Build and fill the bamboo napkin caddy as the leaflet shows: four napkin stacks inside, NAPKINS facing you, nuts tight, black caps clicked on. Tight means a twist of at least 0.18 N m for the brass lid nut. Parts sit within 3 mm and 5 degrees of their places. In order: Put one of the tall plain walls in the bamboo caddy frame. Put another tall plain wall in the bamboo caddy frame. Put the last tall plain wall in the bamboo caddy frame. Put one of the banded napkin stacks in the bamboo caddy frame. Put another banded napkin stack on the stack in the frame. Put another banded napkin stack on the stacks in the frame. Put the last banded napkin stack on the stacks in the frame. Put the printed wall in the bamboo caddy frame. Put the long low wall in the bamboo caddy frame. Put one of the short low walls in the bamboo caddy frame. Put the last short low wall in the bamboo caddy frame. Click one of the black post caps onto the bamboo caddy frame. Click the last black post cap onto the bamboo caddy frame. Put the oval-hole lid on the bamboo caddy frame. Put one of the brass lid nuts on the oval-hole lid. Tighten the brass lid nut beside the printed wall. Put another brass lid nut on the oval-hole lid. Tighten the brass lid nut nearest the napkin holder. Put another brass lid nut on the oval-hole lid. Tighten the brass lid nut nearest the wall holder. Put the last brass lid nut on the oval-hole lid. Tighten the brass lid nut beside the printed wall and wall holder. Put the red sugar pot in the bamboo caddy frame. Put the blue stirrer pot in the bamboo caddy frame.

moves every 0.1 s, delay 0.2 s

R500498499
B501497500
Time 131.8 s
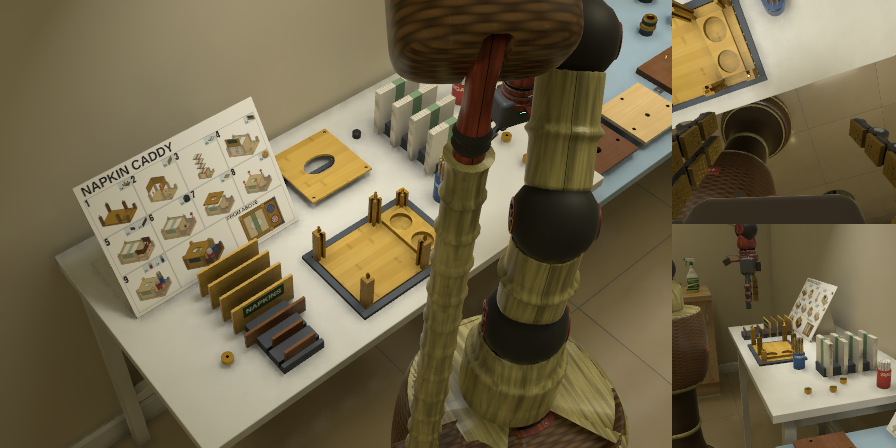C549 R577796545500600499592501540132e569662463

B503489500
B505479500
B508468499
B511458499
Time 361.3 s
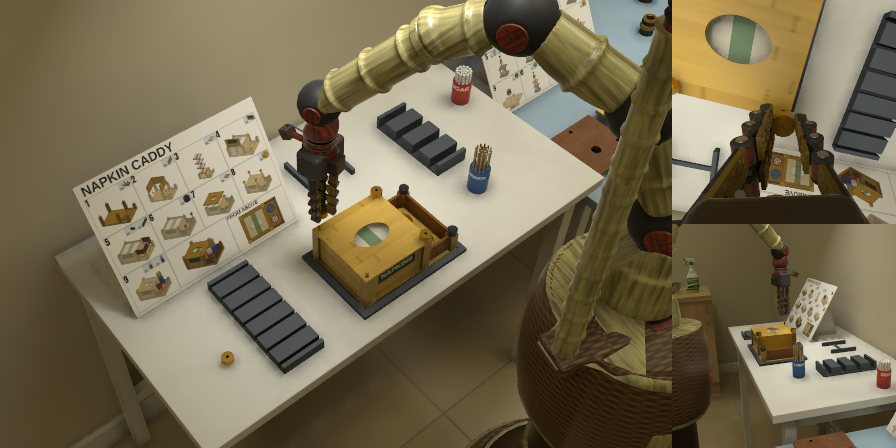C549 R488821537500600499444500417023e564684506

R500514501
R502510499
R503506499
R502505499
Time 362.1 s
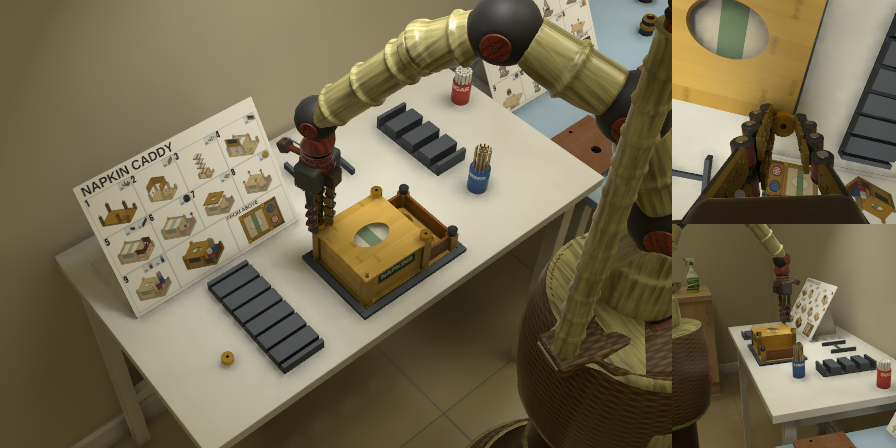C549 R486831538500600500444500417023e559691508

hold
R502500499500508500500
R502502499500518500500
R501501499500533500500
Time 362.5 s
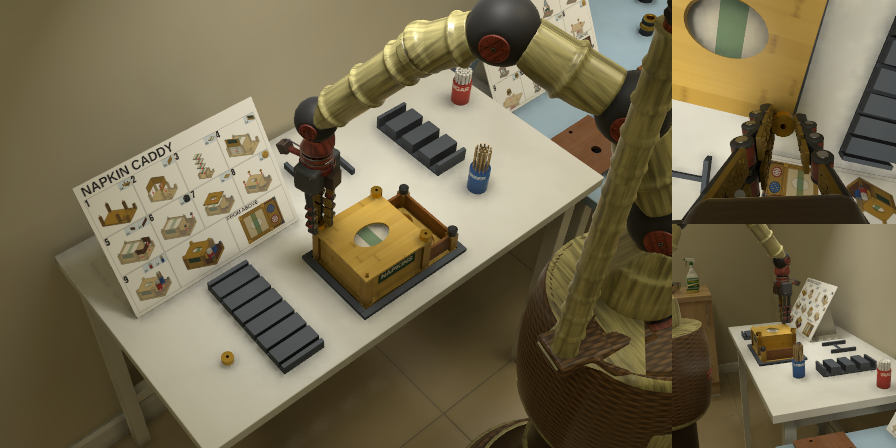C549 R486831538500600500443500418023e558691508

R501500499500547500500
R501500499500553501500
R501500499500555501500
R501500499500555500500
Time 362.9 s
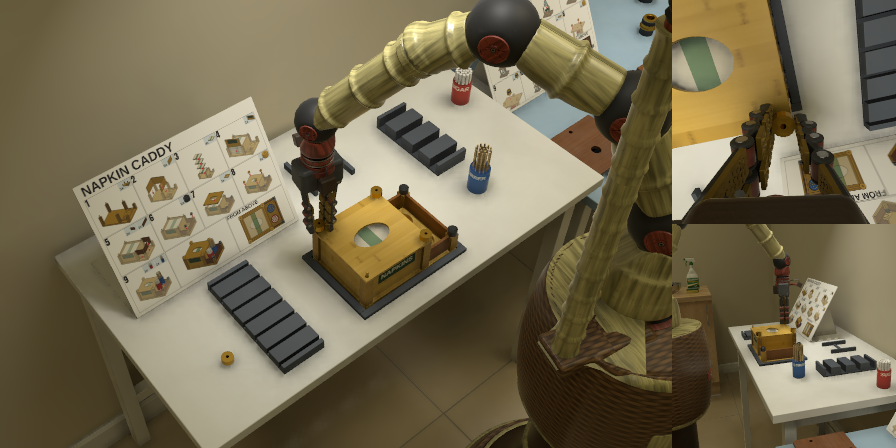C549 R486832538500600500408500460023e558691509

R501500499500555500500
R501500499500555501500
R501500499499555501500
R501499498499555501500
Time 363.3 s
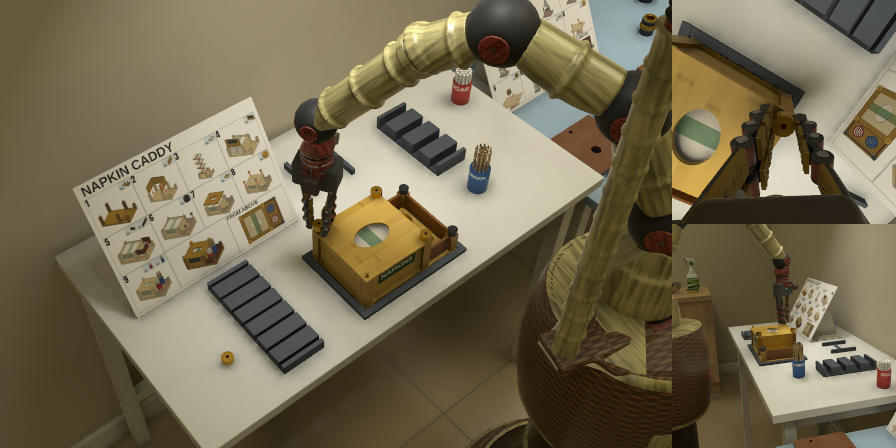C549 R487832538501600500408500540023e558691508

R501499498500555501500
R501499498500555501500
R501499499500555501500
R501499499500555501500
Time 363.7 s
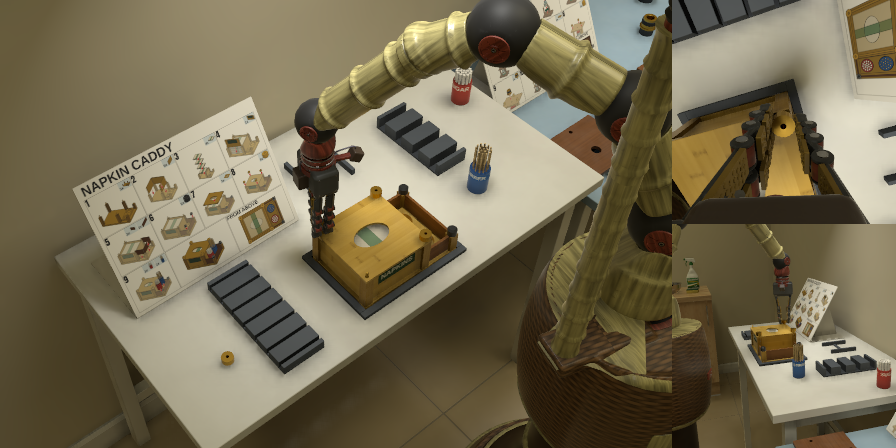C549 R487832538500600500466500594023e558691508

R501499499500554501500
R501499499500554501500
R500499499500555501500
R500499499500555501500
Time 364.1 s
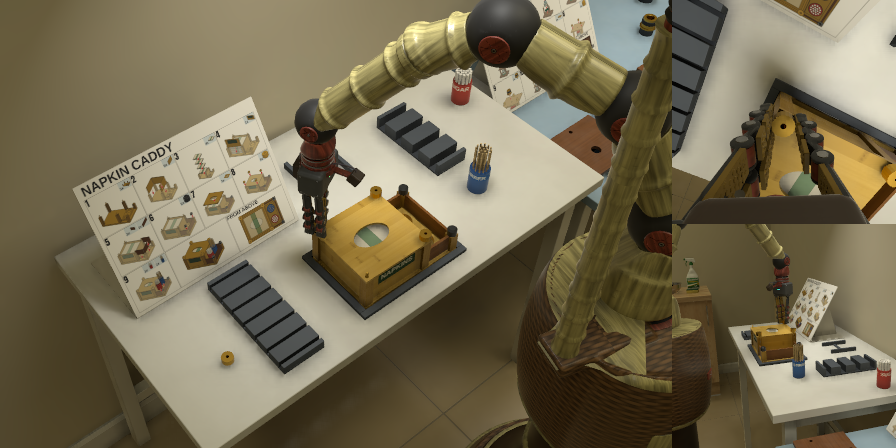C549 R487832538500600500545500589023e558691508

R500499499500555501500
R500499500500555501500
R500499500500555501500
R500499500500555501500
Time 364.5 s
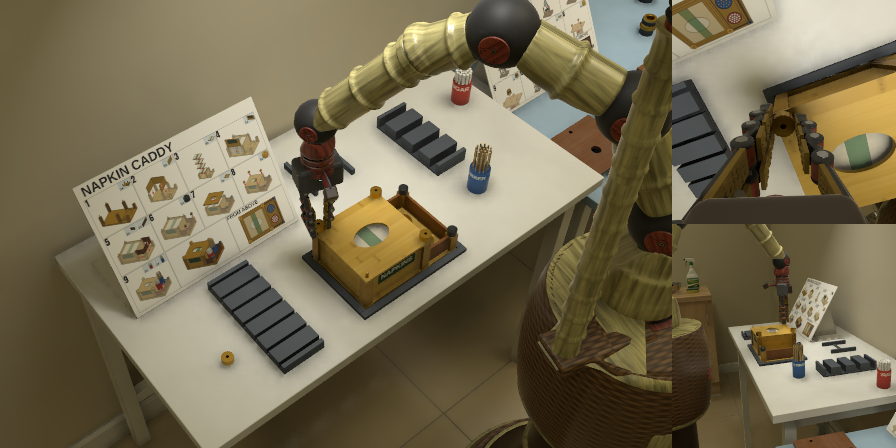C549 R487832538501600500596499527023e558691508

R500499500500555501500
R500499500500555501500
R501499500500554501500
R501499500500554501500
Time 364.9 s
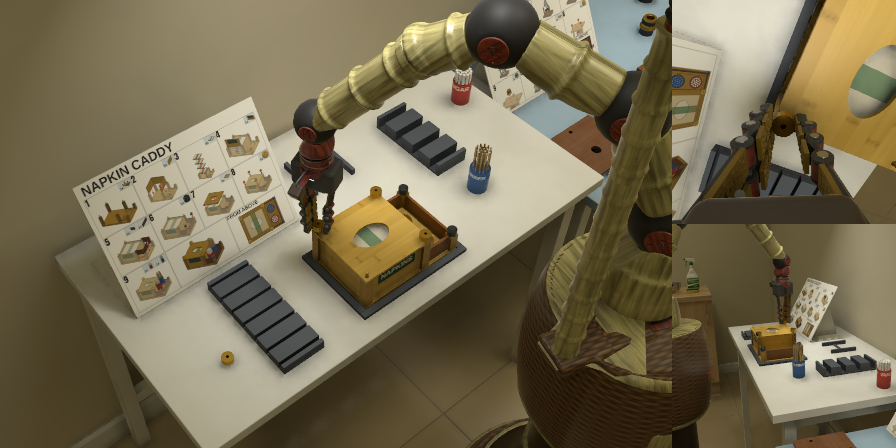C549 R487832537501600500586499448023e558692508

R501499500501555501500
R501499500501555501500
R501499500500551501500
R501499500500532501500
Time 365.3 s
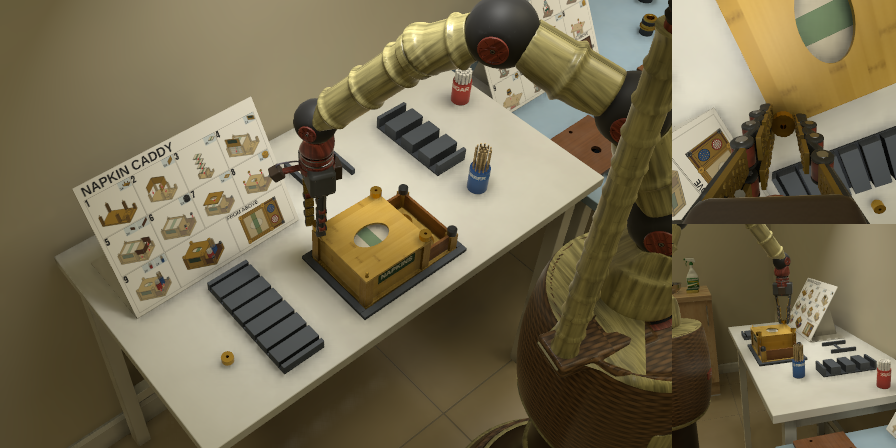C549 R486832537501600500521499402023e558692508

hold
hold
R501499500500500500500
hold
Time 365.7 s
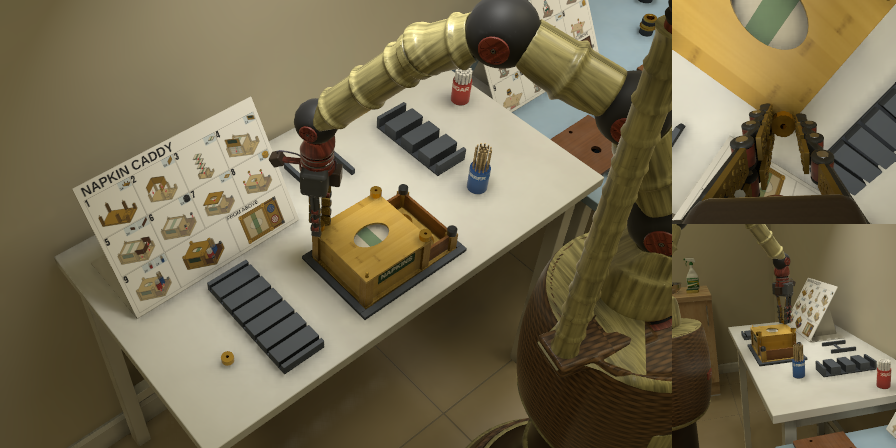C549 R486832538500600500482500402023e558692508

hold
R501499500500496500510
R501499500501489500509
R501499500501472500500
R501499500500456500500
R501499500500449500500
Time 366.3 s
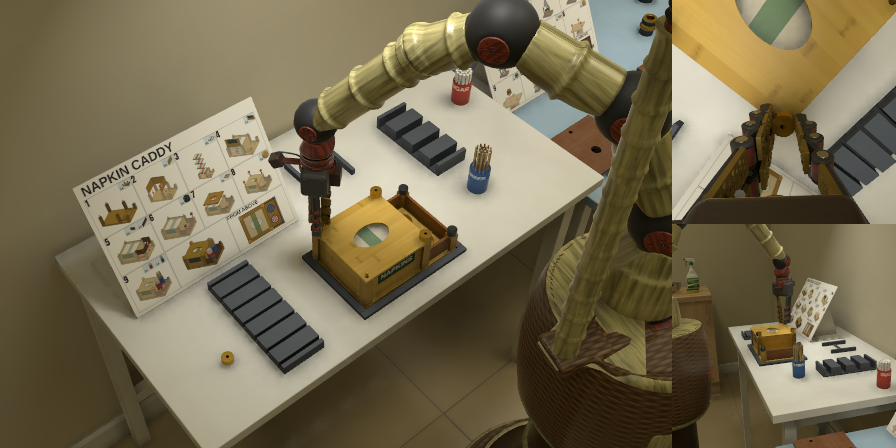C549 R486832538501600500489500401023e558692508

R502498500500448500500
R503497499500448500500
R502497499500448500500
R502498499501448500500
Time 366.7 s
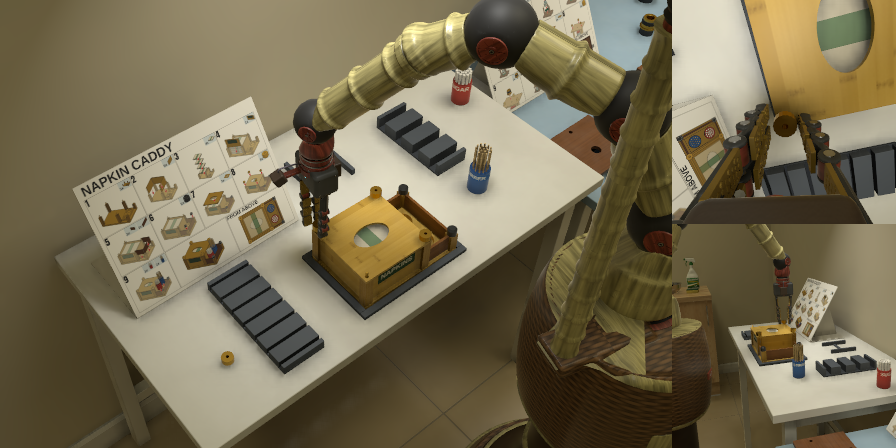C549 R486833538501600500556499417032e558692508

R501498499501448500500
R501498499500448500500
R501498500500448500500
R502498500500448500500
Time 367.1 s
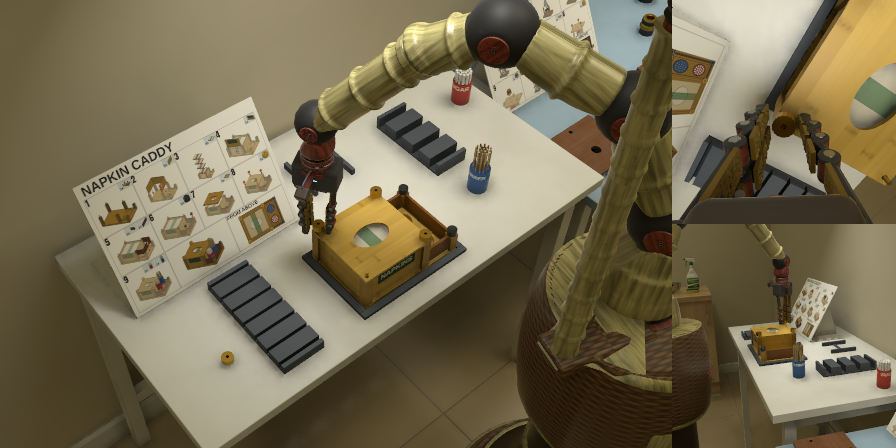C549 R486832538500600500598500480032e558691508

R502498500500448500500
R502498499500449500500
R502498499500449500500
R501498499501448500500
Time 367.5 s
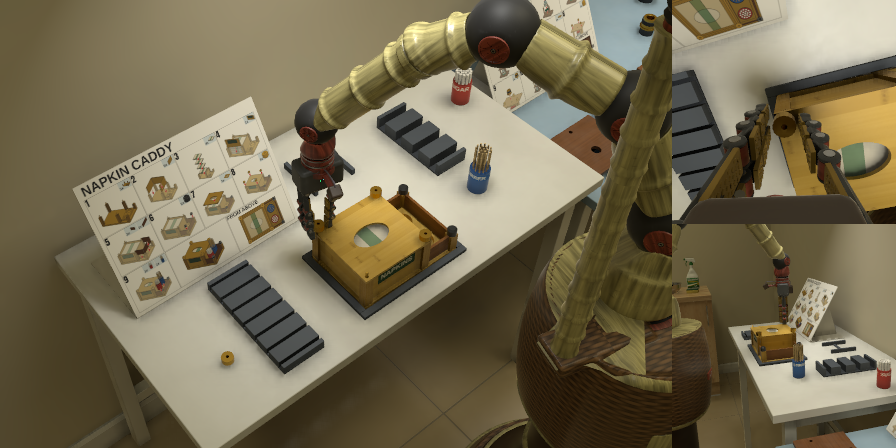C549 R486832538500600500583500555032e558691508

R501498500501448500500
R501498500500448500500
R501498500500448500500
R502498500501448500500
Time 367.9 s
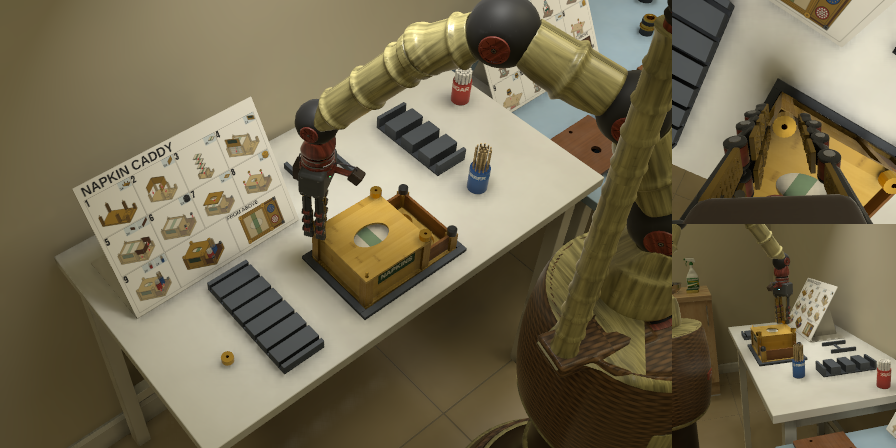C549 R486832538500600500521500598032e558691508

R502498499501448500500
R501497499500448500500
R501498500500449500500
R501498500501449500500
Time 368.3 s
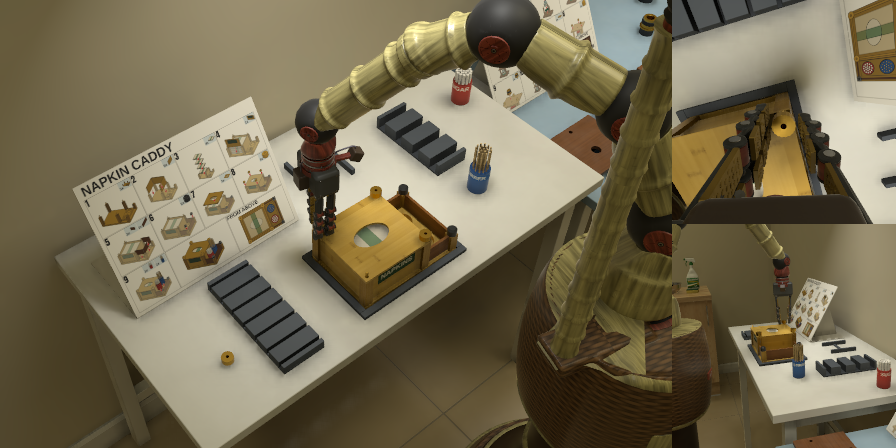C549 R487832538500600500446500584032e558691508

R501498499501448500500
R501498499500448500500
R502498499500452500500
R502498500500470500500
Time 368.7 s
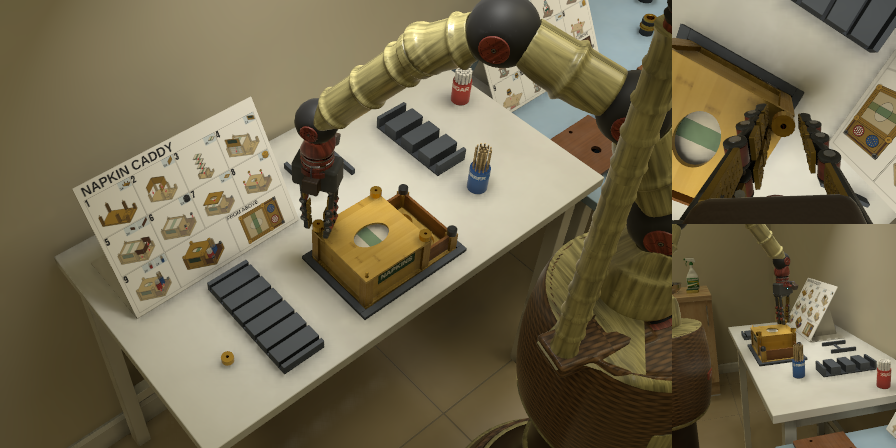C549 R486832538500600500403500523032e558691508

R501498500500489500500
hold
R501498499
hold
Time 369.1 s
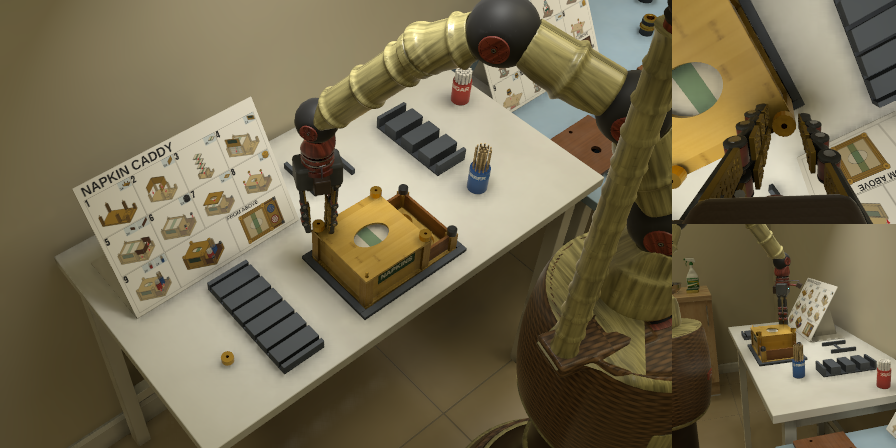C549 R486832538500600500403500476032e558691508

R502498499
hold
R503498499
hold
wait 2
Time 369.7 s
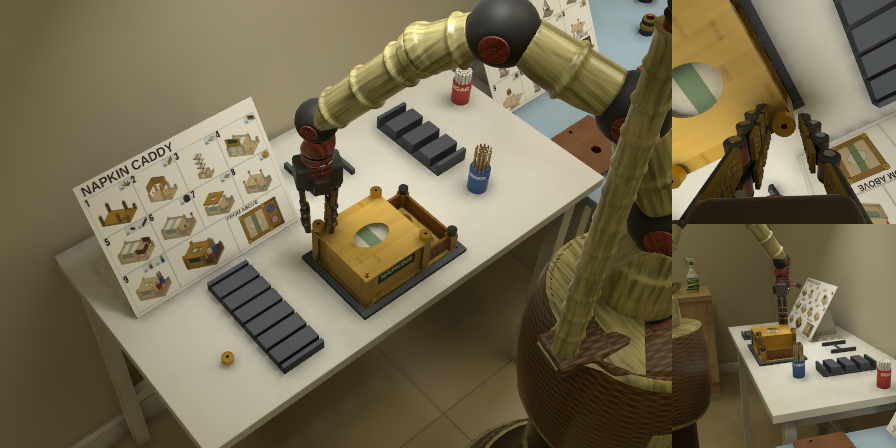C549 R487832538500600500403500477032e558691508

R501498500500500500481
hold
hold
hold
hold
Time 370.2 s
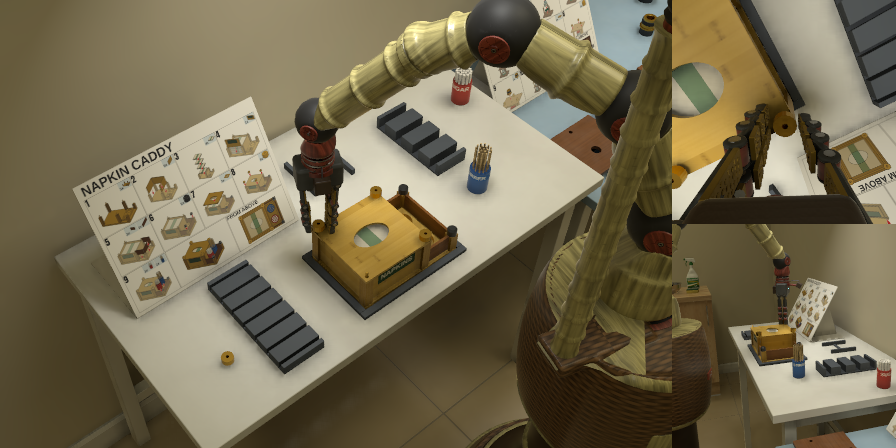C549 R487832538500600500403500477032e558691508

R502498499
hold
hold
R502498499500512500500
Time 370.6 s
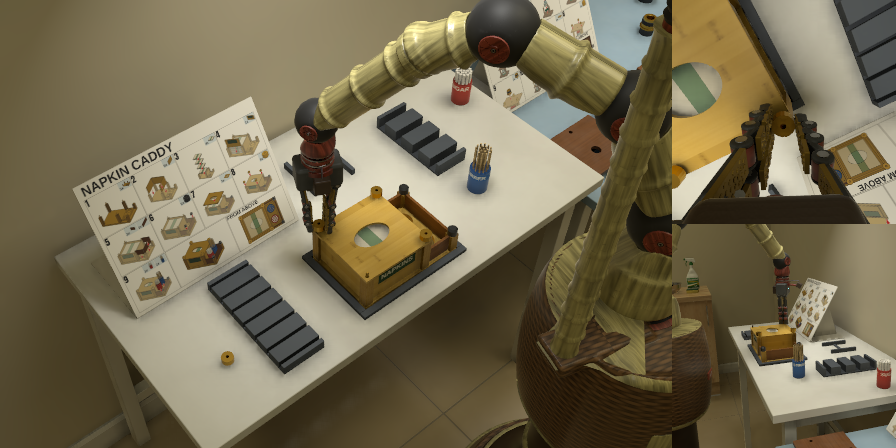C549 R486832538500600500403500477023e559691508

R502498499500533500500
R502498499500547500500
R502498499500552500500
R502498499500553500500
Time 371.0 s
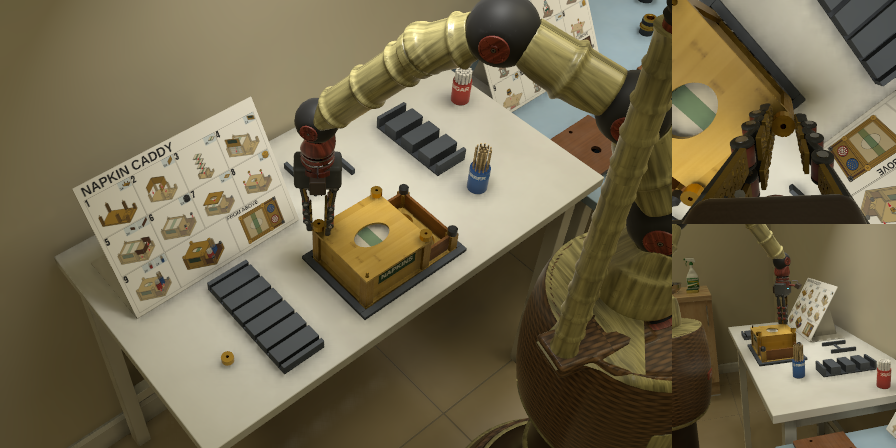C549 R486832538500600500400500508023e559691508

R502498498500553501500
R502498498500552501500
R502498499500552500500
R502498500500553500500
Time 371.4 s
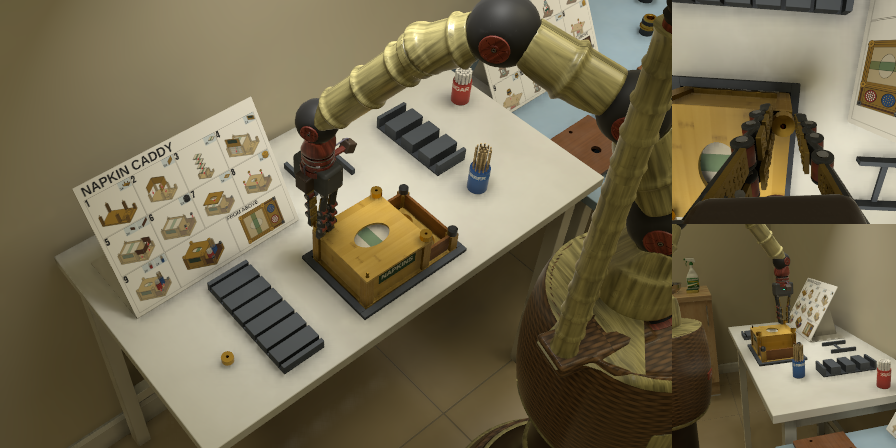C549 R487832538500600500436500577023e559691508

R501498500500553501500
R501498499500552501500
R501498499499552501500
R501498499499553501500
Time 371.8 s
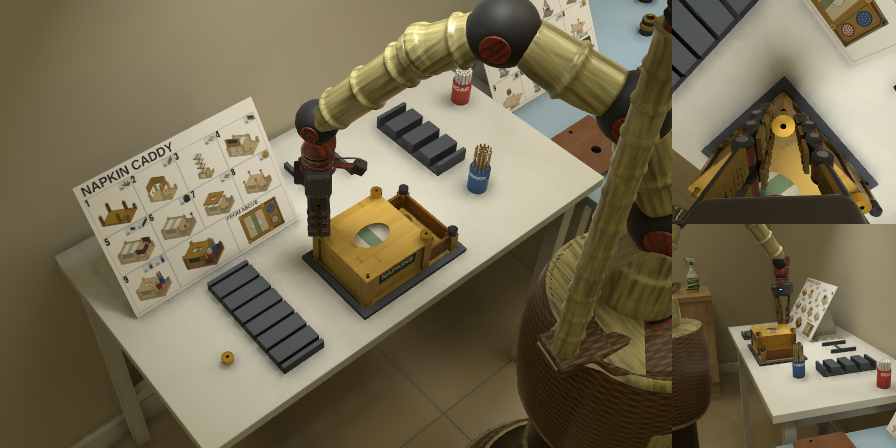C549 R487832538500600500509500600023e559691508

R501498500500553501500
R501498500500553501500
R500498500500553501500
R500498500500552501500
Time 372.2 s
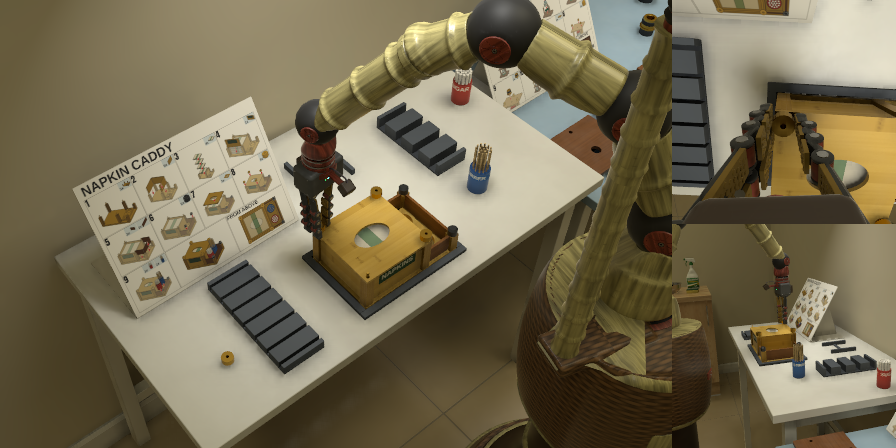C549 R487832537501600500577500564023e559691508

R500498500500552501500
R501498500500553501500
R501498500500553501500
R501498500500552501500
